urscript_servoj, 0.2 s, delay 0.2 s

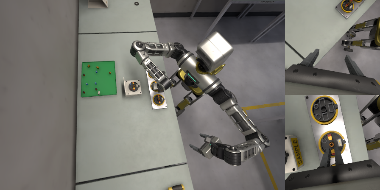R joints 104 30 -96 124 -69 99 -146, 282 -122 40, -16 -27 -95, -86 52 0, 14. L joints 122 74 -96 101 -55 99 -55, 379 306 177, 0 -42 -91, -100 -1 0, 84. Torso joints 298. Base. Camera 700 60 953, -29 -21 -93, -77 63 10
servoj([1.8156, 0.5249, -1.6794, 2.1644, -1.2077, 1.7279, -2.5488]) # right
rq_move(223) # right
servoj([2.1275, 1.2932, -1.6806, 1.7548, -0.9531, 1.7268, -0.9615]) # left
rq_move(61) # left
set_torso([0.298])
set_base([0.000, 0.000, 0.0000])

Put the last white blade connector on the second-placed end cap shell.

servoj([1.8282, 0.5269, -1.6643, 2.1612, -1.1880, 1.7402, -2.5499]) # right
set_base([0.000, 0.000, -0.0004])
